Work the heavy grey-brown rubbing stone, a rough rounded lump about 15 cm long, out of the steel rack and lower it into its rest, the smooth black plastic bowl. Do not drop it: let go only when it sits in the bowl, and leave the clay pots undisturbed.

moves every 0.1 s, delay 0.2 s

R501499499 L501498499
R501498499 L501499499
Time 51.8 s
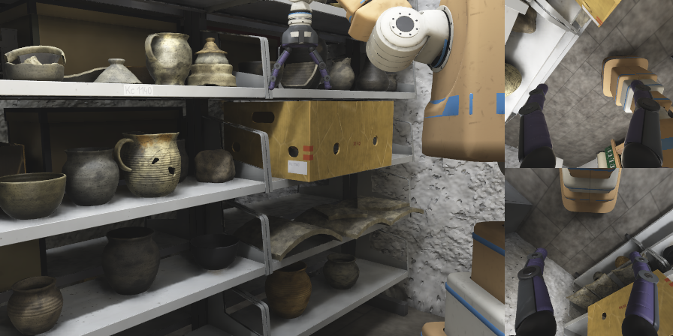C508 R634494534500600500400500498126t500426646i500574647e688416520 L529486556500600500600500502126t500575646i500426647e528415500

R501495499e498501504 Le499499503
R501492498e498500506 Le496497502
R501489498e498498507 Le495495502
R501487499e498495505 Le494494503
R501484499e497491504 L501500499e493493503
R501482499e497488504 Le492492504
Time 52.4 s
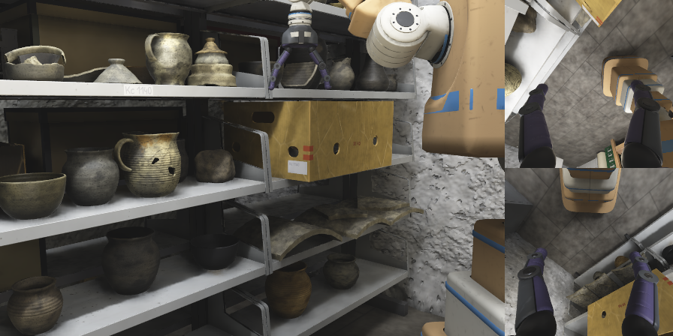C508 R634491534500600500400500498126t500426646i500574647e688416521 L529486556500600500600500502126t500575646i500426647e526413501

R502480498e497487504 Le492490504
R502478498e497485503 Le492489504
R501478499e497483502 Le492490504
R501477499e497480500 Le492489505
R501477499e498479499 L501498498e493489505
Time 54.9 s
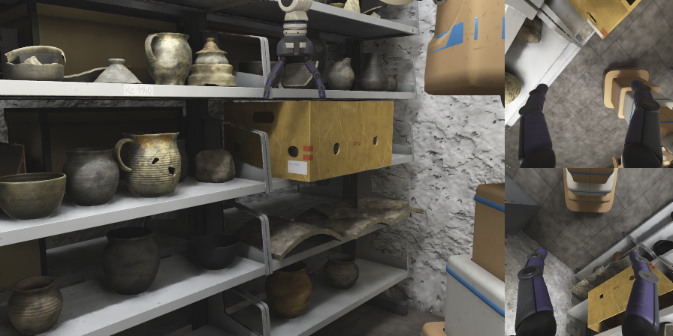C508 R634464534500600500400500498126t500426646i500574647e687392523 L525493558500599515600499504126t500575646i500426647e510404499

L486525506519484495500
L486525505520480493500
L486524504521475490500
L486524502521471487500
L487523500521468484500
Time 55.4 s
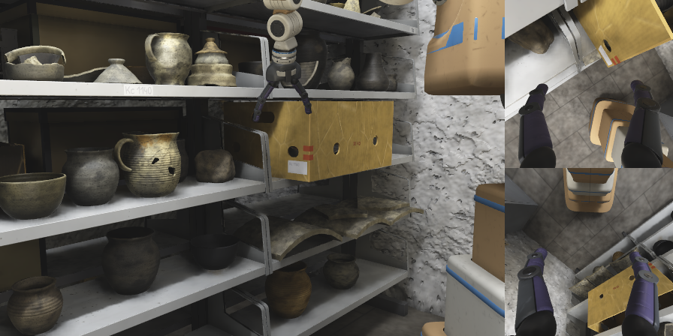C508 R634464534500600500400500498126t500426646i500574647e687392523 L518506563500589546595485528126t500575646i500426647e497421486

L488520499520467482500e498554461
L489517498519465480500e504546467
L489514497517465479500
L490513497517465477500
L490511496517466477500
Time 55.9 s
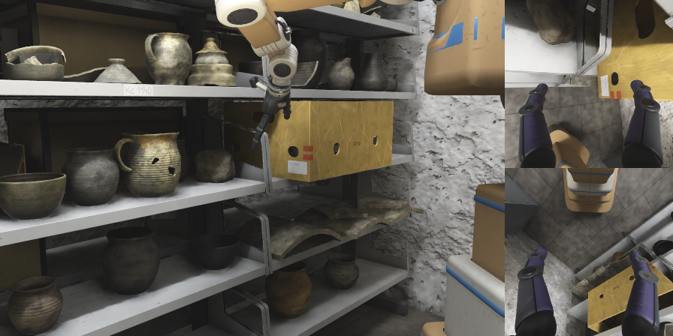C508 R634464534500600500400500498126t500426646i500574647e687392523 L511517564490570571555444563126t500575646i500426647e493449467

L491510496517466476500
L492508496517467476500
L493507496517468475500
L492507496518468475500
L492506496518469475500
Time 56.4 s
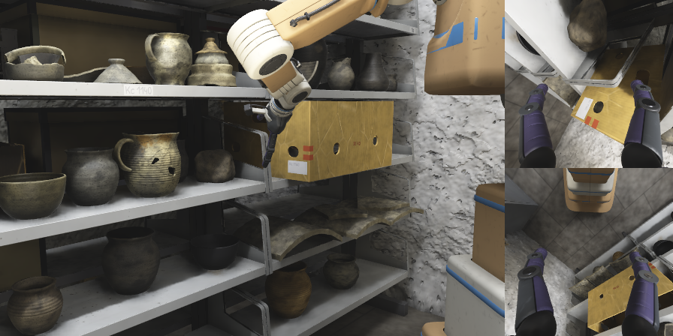C508 R634464534500600500400500498126t500426646i500574647e687392523 L505523563471556577485418555126t500575646i500426647e502473454

L493505496518469475500
L493504496519468474500
L494505496519469475500
L494504496520469477500
L494504496520469477500
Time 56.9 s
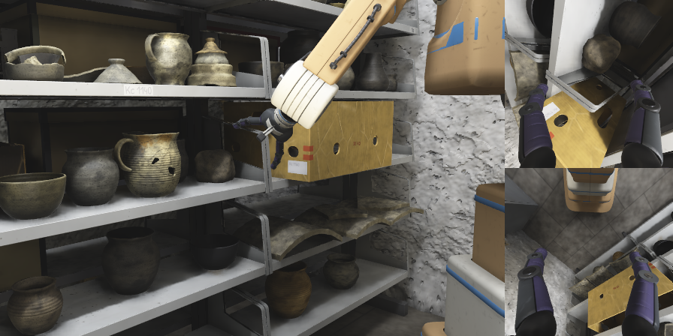C508 R634464534500600500400500498126t500426646i500574647e687392523 L500526561453550572429429503126t500575646i500426647e521494451

L495503496520469478500
L494503496519470480500
L495503496518471482500
L496502495516473484500
L497501495513477487500
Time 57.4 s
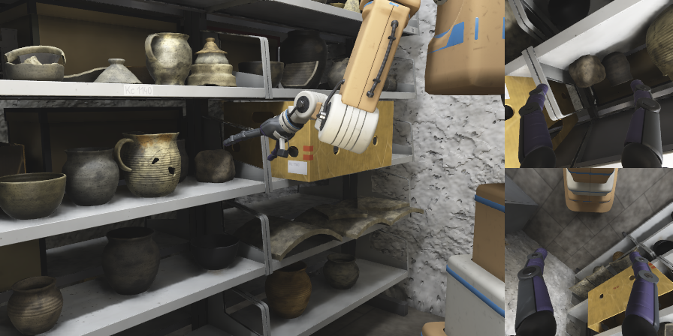C508 R634464534500600500400500498126t500426646i500574647e686392523 L497529559437550559423471443126t500575646i500426647e542508460

L497500496511481490500
L498499497508486493500
L499498498504491496500
hold
hold
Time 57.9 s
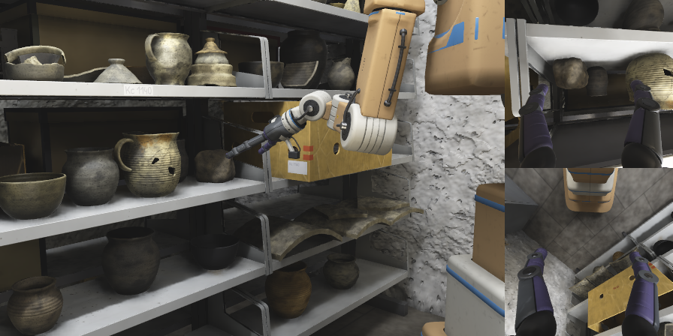C508 R634464534500600500400500498126t500426646i500574647e686392523 L495531557429553547445499417126t500575646i500426647e554511472

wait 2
L501498499501500500500
L499499501
L496499505
L491500512500501500500
L485501521500502500500
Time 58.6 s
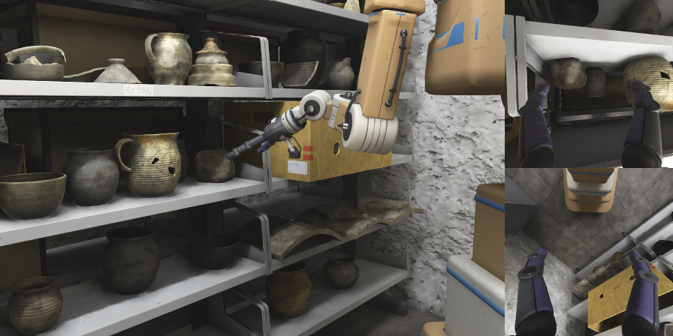C508 R634464534500600500400500498126t500426646i500574647e686392523 L494531557428553546447500415126t500575646i500426647e555511474

L481502526500502500500
L478502529500502500500
L477503531500503500500
L478503530501503500500
L481504527501503500500
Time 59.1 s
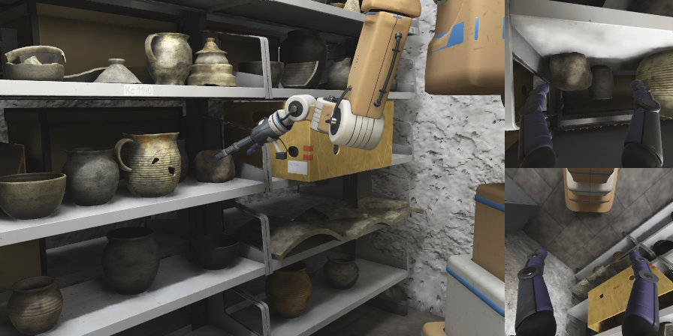C508 R634464534500600500400500498126t500426646i500574647e686392523 L486533569429553547445500417126t500575646i500426647e550509482

L485505522
L488507518500500500500
L491508515500498500500
L492509513500497500500
L493509512500497500500
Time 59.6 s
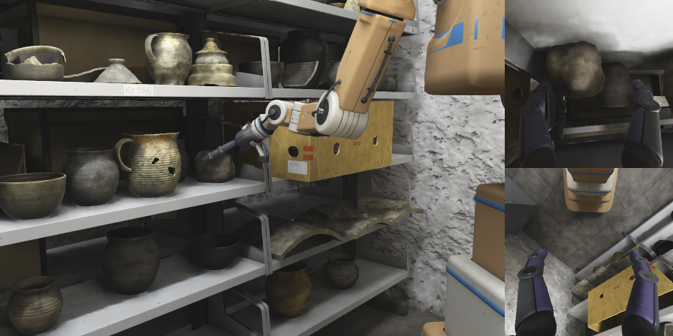C508 R634464534500600500400500498126t500426646i500574647e687392523 L476536582430553549443500418126t500575646i500426647e545504493

L493511511500497500500
L493512511500497500500
L494511509500497500500
L496509507500497500500
L498505504
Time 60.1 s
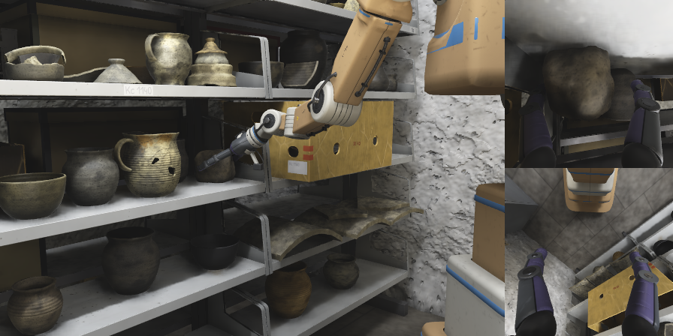C508 R634464534500600500400500498126t500426646i500574647e687392523 L472543589428553545447500415126t500575646i500426647e544497505

L500500501500499500500
L501498499
hold
hold
Lt500494503i500503502
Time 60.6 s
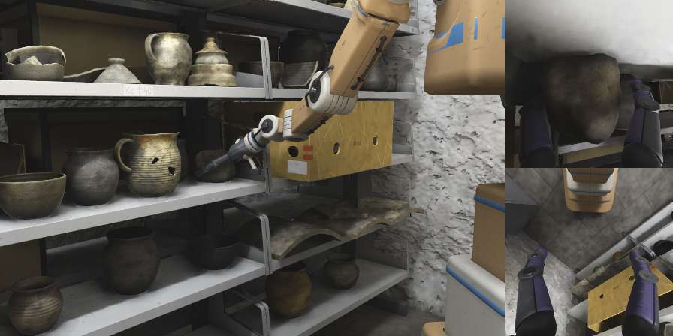C508 R634464534500600500400500498126t500426646i500574647e687392523 L470546592426553542450500413126t500575646i500426647e544492512

Lt500466510i500516506
Lt500434508i500538510
Lt500412491i500550508
Lt500408476i500557505
Lt500410477i500559508
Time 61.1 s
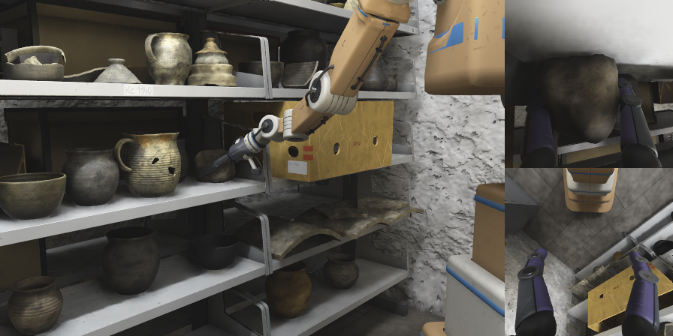C508 R634464534500600500400500498126t500426646i500574647e687392523 L470546591426553542451500413106t500552655i500430649e544492512

Lt500404472i500564507
Lt500413481i500564507
Lt500420485i500613475
Lt500435490i500624414
Lt500442487i500586374
Lt500440484i500561371
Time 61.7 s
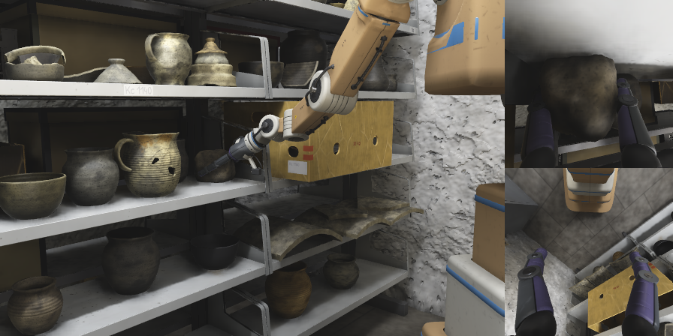C508 R634464534500600500400500498126t500426646i500574647e686392523 L470546591426553542450500413110t500554655i500427649e544492512

Lt500447486i500560373
Lt500442484i500550372
L502496497t500438481i500539372
Lt500432476i500537373
Lt500428474
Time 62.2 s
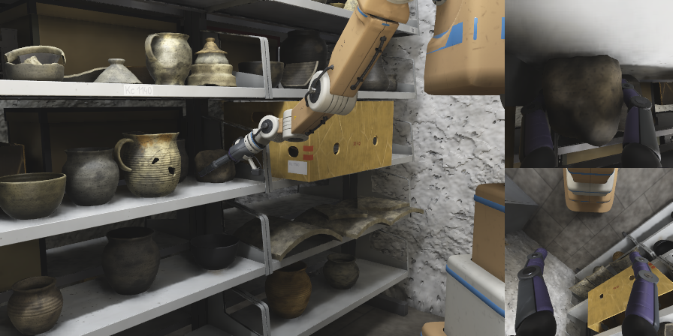C508 R634464534500600500400500498126t500426646i500574647e687392523 L470547592427553543450501413087t500554652i500451648e544492512

Lt500423471
Lt500422470
Li500536373
L502492499
L502487498
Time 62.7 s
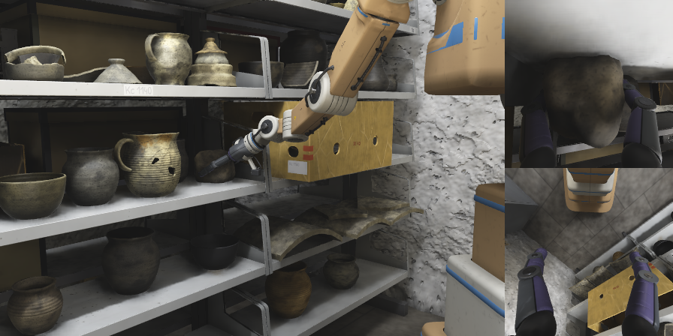C508 R634464534500600500400500498126t500426646i500574647e687392523 L470547591427553543450501413087t500555650i500452648e544493512

L503483494
L505478488
L509480480
L513486474t500423471e509518475
L515486475
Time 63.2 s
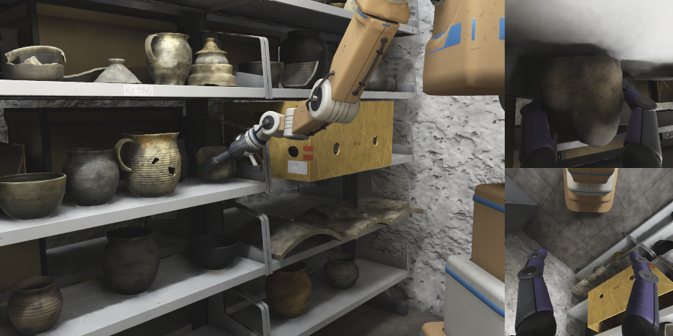C508 R633464534500600500400500498126t500426646i500574647e687392523 L471543588427553542450500413086t500554650i500451647e545497507

L512487481t500423472
L506489490
L503494495
Lt500423473
Lt500424473
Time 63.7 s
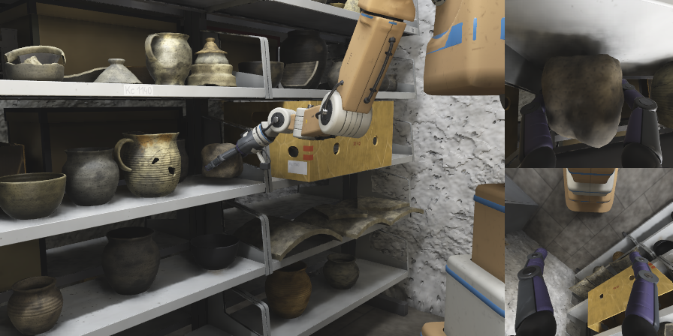C508 R634464534500600500400500498126t500426646i500574647e687392523 L476541579427553542450500413086t500554650i500451647e548504495

hold
L504493496t500424474
L506493491
L511494482
L516494473
L523494466t500425475
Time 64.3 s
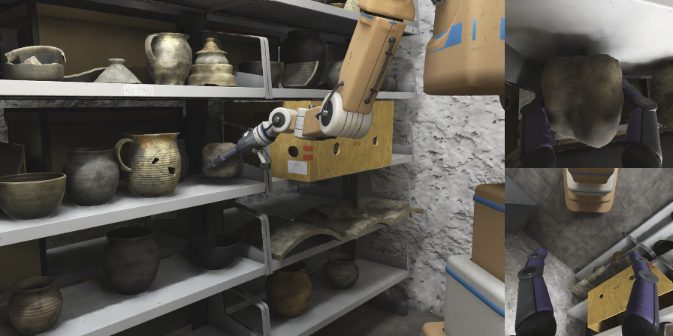C508 R634464534500600500400500498126t500426646i500574647e687392523 L477541578426553542450500413086t500554650i500451647e549505494

L528494462501500501500
L532495462
L533495463501500502500t500425476
L532495467501500502500
L530496470501500502500
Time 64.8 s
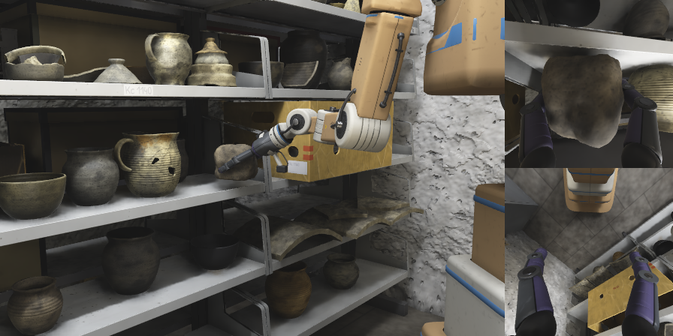C508 R634464534500600500400500498126t500426646i500574647e687392523 L488540561426552543450500413086t500554650i500451647e554510477

L523495478t500426477
L517496485
L509496492
L504496496
Lt500426478
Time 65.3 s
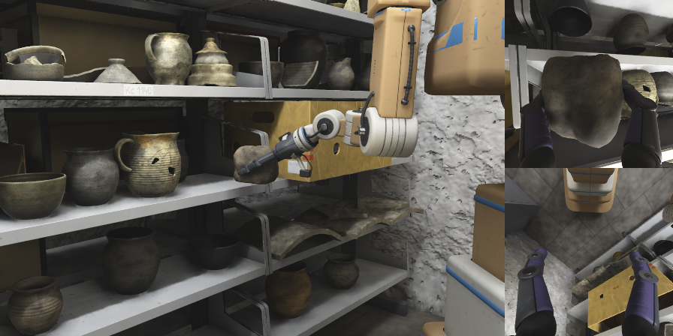C508 R634464534500600500400500498126t500426646i500574647e687392523 L501540548425550544449501414086t500554650i500451647e562512464

Lt500427478
hold
R502501498 L502497499t500427479e503502503
R502506498e498508500 L502502499e505507503
R502512499e498514500 L502508499e504513503
R501518499e498519501 L502514499e502519503
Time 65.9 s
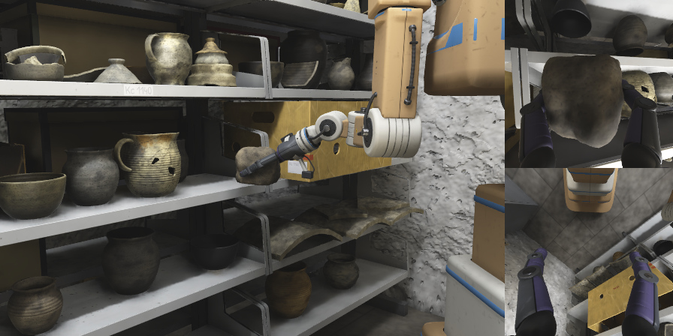C508 R634465534500600500400500498126t500426646i500574647e687392523 L501541548425550544450500414086t500554650i500451647e563512463

R501522499e498523502 L501518499t500428480e501521502
R502525498e498525503 L502522498e501522501
R502525498e499525503 L502521498e501522501
R502523498e498524502 L502518498t500428481e501522502
R502520499e498522501 L501515499t500429481e501521502
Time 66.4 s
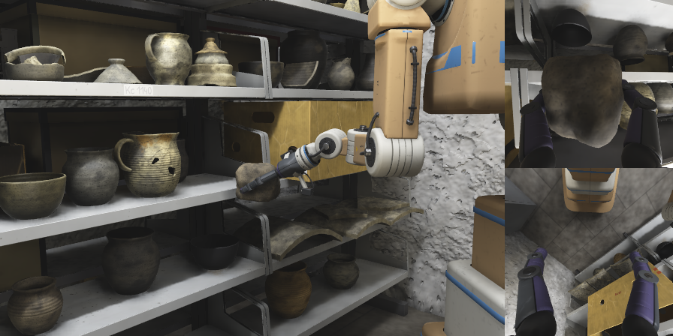C508 R634475534500600500400500498126t500426646i500574647e687402524 L501551548425550544450500414086t500554650i500451647e564521463

R502521499e498523501 L502517499e501522502
R501521499e498522501 L502517499t500429482e500522502
R501520498e498522501 L502516498e501522502
R502519498e498521501 L502515498e501521502
R502519498e498522502 L502515499t500430482e501521503
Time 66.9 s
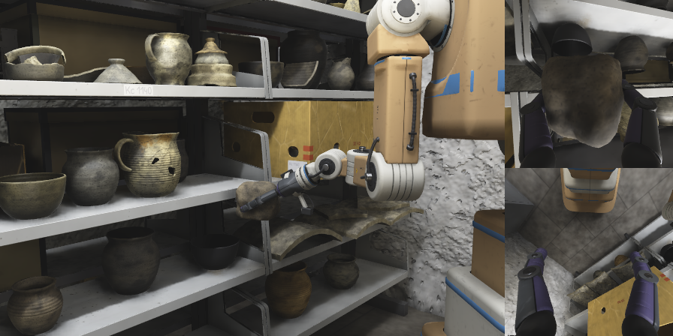C508 R634488534500600500400500498126t500426646i500574647e687414525 L501565548425550544450500414086t500554650i500451647e565532463

R502520499e498522502 L502516499t500430483e500522503
R501521499e498523502 L502517499e501522502
R501520498e498521501 L502516498e501522502
R502520498e498521501 L502515499e501522502
R502519498e499522502 L501515499t500431484e501522503
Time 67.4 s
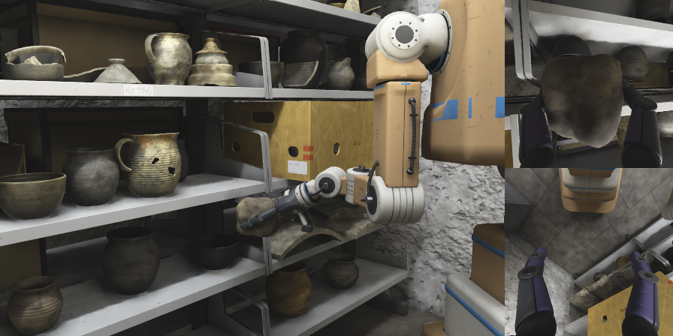C508 R634499534500600500400500498126t500426646i500574647e687425526 L501576547425550544450500414086t500554650i500451647e565543463

R501518499e499521501 L501514499e501522503
R501514499e498518499 L501510499e502522503
R502509498e498513499 L502504499e502516503
Le500507503
hold
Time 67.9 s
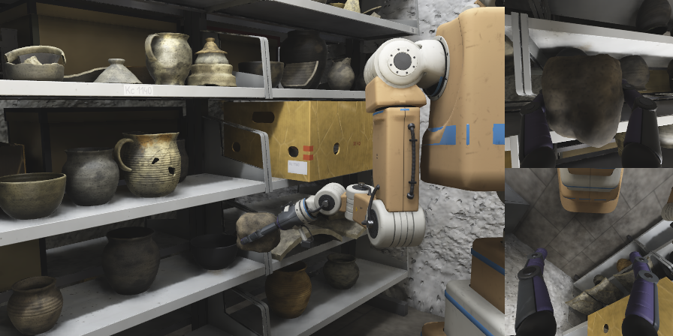C508 R634508534500600500400500498126t500426646i500574647e687435527 L501585548425550544450500414086t500554650i500451647e566555463

hold
hold
hold
L497496503
L492496508
L484496517
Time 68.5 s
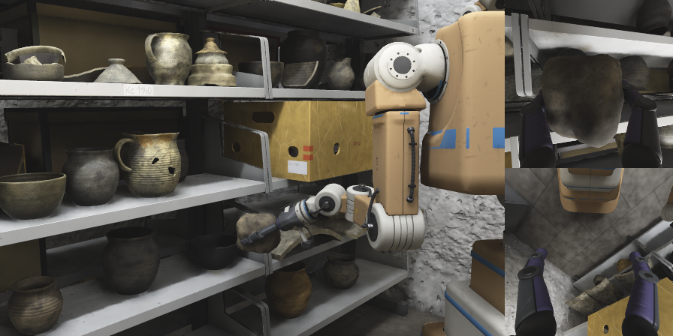C508 R634509534500600500400500498126t500426646i500574647e687437526 L501585548425550544450500414086t500554650i500451647e566557464

L477496526
L471496534
L468496535
L470496533500500501500
L472494531501500502500
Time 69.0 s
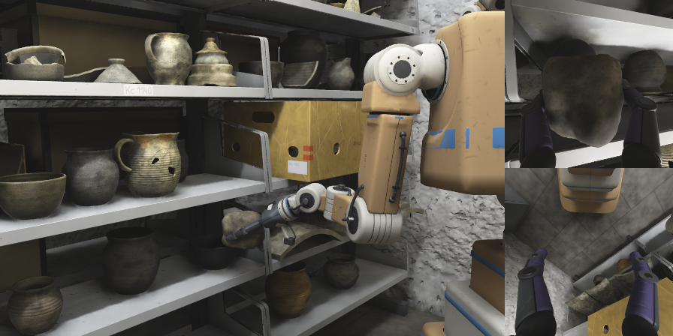C508 R634509534500600500400500498126t500426646i500574647e687437526 L490586561425550544450500414086t500554650i500451647e559557475

L475494528502500503500
L477494526503500505500
L480497523503500505500
L483500520
L486504515
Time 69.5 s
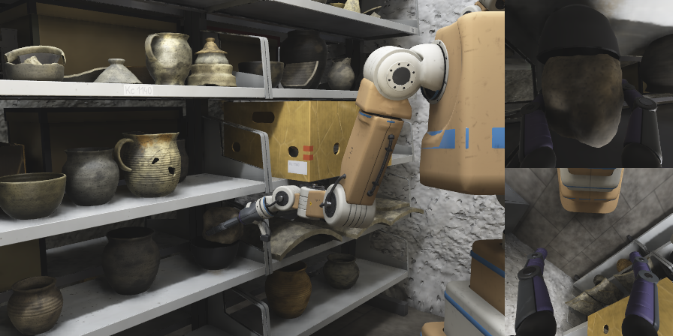C508 R634509534500600500400500498126t500426646i500574647e687437526 L475587577422544545450500413086t500554650i500451647e550553491

L489507512499500498500
L495511506497500494500
L499511502495501491500
L501510499495501491500
L502507499496500493500
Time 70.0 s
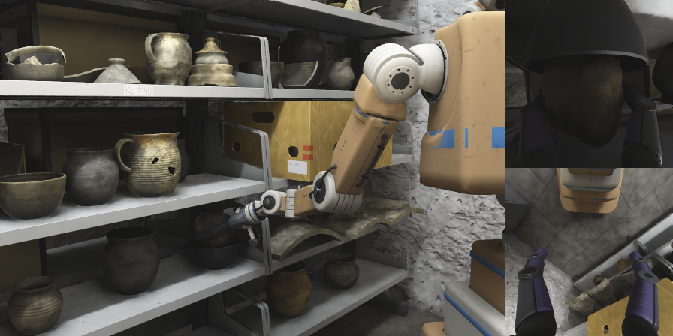C508 R634509534500600500400500498126t500426646i500574647e688437526 L469594584424548544450500413086t500554650i500451647e546547502

L503506499497500495500
L503505499498500496500
L502504498498500496500
L502504498498500496500
L501504498498500497500
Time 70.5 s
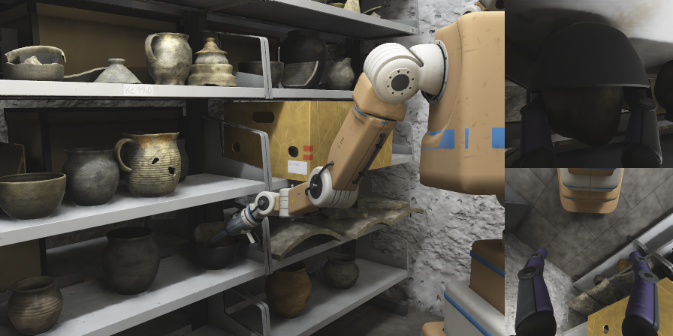C508 R634509534500600500400500498126t500426646i500574647e688437526 L469601584430558541450500414086t500554650i500451647e544545505

L502502499499500497500
L503500498499500498500
hold
hold
L501503499t500441487i500565378
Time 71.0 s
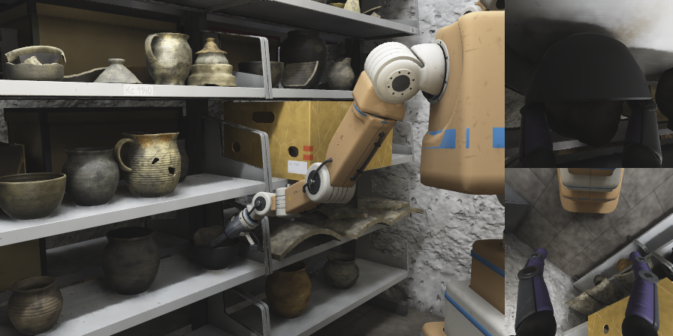C508 R634509534500600500400500498126t500426646i500574647e687437526 L469604584433563539450501413086t500554650i500451647e543543508

Lt500455494i500576391
Lt500477501i500590425
Lt500501502i500574476
Lt500517497i500520504
Lt500515497i500474499
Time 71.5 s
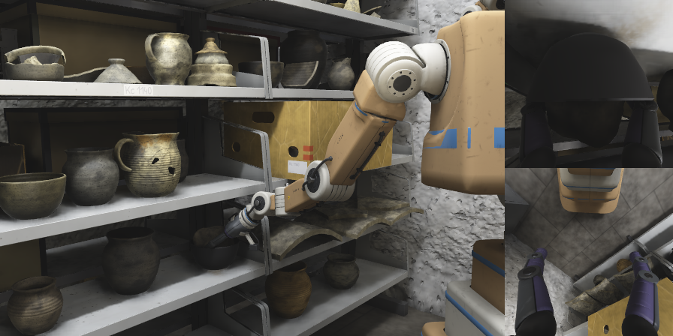C508 R634509534500600500400500498126t500426646i500574647e687437526 L469604584434563540449502414086t500556650i500453648e542542509

Lt500511497i500470496
Lt500512497i500467493
Lt500517495i500464489
Lt500520493i500461486
L503504497t500523492i500457484
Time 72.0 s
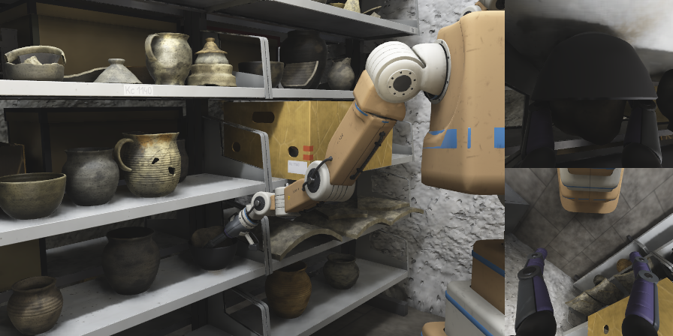C508 R634509534500600500400500498126t500426646i500574647e687437526 L469603584433562540450502413093t500560651i500450653e542542509

Lt500503497i500486496
Lt500485499i500518499
Lt500468497i500543493
Lt500465497i500544492
L503501497t500461495i500544488
L503495497499500502500t500459494
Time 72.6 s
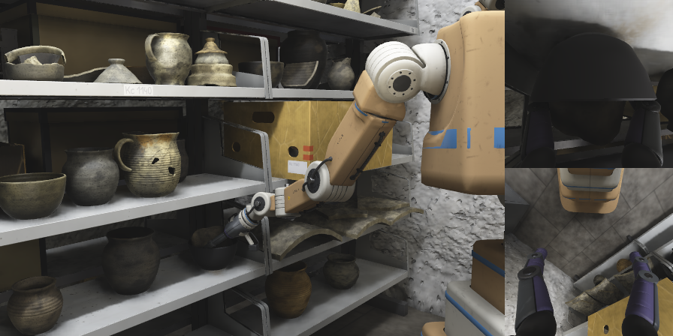C508 R634509534500600500400500498126t500426646i500574647e687437526 L468604584433562540450502413088t500558649i500454651e542542508

L502488498501500504500t500465496i500537492
L503481498502500506500t500474498i500528496
L502474499504500508500t500485500i500517499
L502473499504500509500t500497501i500505501
L502476497505500509500t500501501i500501501
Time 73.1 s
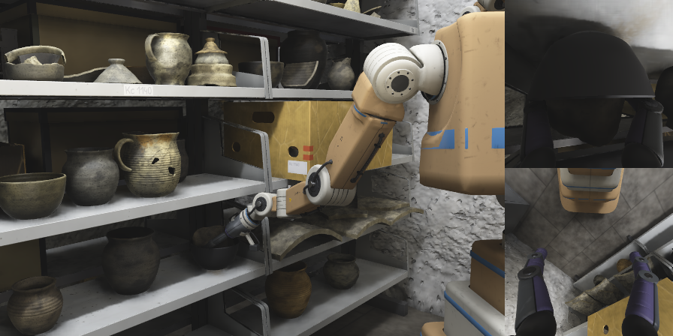C508 R633509534500600500400500498126t500426646i500574647e687437526 L469602584431560540450500413087t500555647i500452649e543544506

L504480496505500510500t500506500i500497501
L505481494505500510500t500504500i500498500
L510482490505500509500t500508499i500494500
L515486483503500506500t500517498i500480499e513512480
L521491476501500502500t500515499i500479498
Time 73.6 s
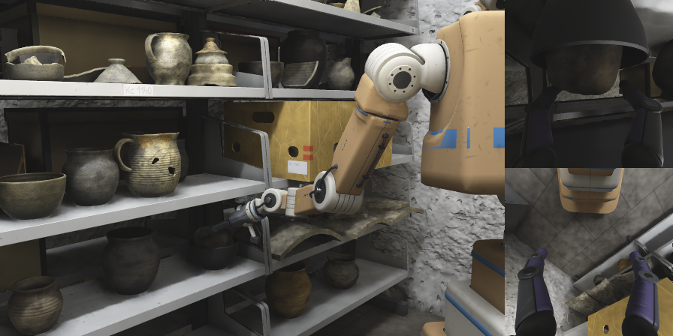C508 R634509534500600500400500498126t500426646i500574647e687437526 L469590583422544545450500413090t500557648i500451650e546548501

L525495472500500499500t500508499i500484497
L527497470499500498500t500503499i500492497
L529497468499500498500
L532498465498500498500
L533499463498499497500
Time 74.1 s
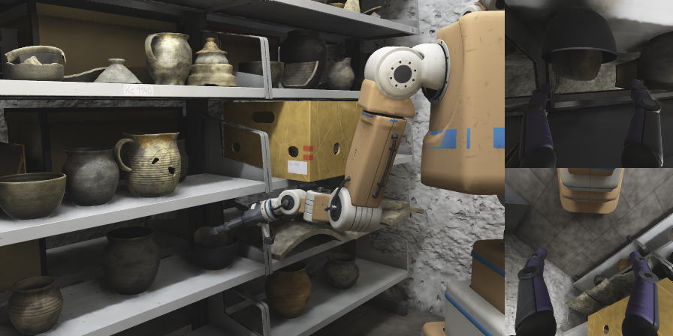C508 R634509534500600500400500498126t500426646i500574647e687437526 L480586571421541546450500414126t500573646i500429648e553554486

L531499466498499497500
L527499470i500499500
L519498479499500499500
L511498488
L505499495
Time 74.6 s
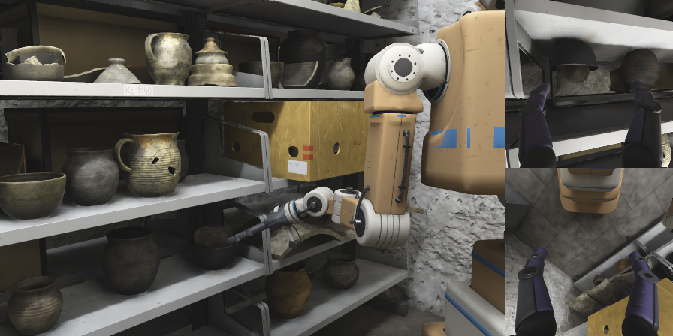C508 R634509534500600500400500498126t500426646i500574647e687437526 L495585554423546545450500414126t500575646i500426647e562557469

L502499498
hold
hold
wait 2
L501497499
L501496499
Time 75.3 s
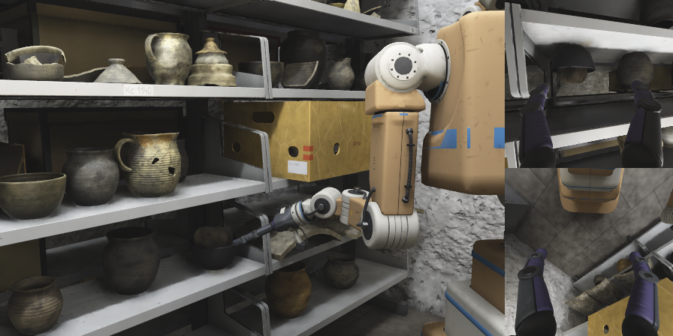C508 R634509534500600500400500498126t500426646i500574647e687437526 L498586551423546544450500414126t500575646i500426647e564557466

hold
hold
hold
hold
hold
